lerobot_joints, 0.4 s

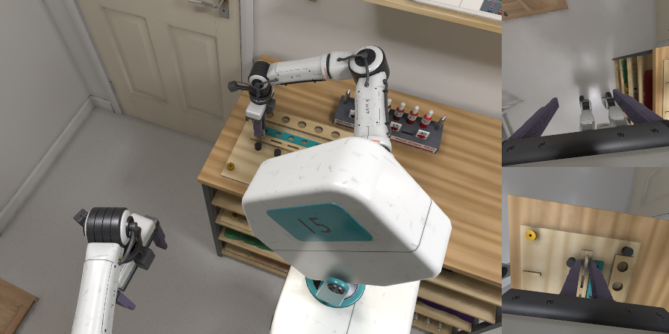R joints -51 106 27 89 -78 66 6, 407 -523 59, -1 0 -100, 2 -100 0, 22. L joints 117 25 -94 94 -65 96 -111, 432 86 306, 0 0 -100, 0 -100 0, 128. Torso joints 390. Base. Camera 128 234 1172, 19 -47 -86, -93 -38 0
{"right_j1.pos": -50.6, "right_j2.pos": 105.7, "right_j3.pos": 26.5, "right_j4.pos": 89.2, "right_j5.pos": -78.4, "right_j6.pos": 65.7, "right_j7.pos": 5.6, "right_grip.pos": 17, "left_j1.pos": 117.2, "left_j2.pos": 25.5, "left_j3.pos": -94.0, "left_j4.pos": 93.7, "left_j5.pos": -65.0, "left_j6.pos": 96.1, "left_j7.pos": -111.2, "left_grip.pos": 100, "t1.pos": 389.6, "forward.pos": 0.0, "left.pos": 0.0, "turn_left.pos": 0.0}

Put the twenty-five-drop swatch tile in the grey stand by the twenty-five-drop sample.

{"right_j1.pos": -51.5, "right_j2.pos": 106.0, "right_j3.pos": 26.3, "right_j4.pos": 88.8, "right_j5.pos": -78.3, "right_j6.pos": 64.5, "right_j7.pos": 5.4, "right_grip.pos": 17, "left_j1.pos": 117.2, "left_j2.pos": 25.5, "left_j3.pos": -94.0, "left_j4.pos": 93.7, "left_j5.pos": -65.0, "left_j6.pos": 96.1, "left_j7.pos": -111.2, "left_grip.pos": 100, "t1.pos": 389.6, "forward.pos": 0.1, "left.pos": 0.0, "turn_left.pos": 0.0}
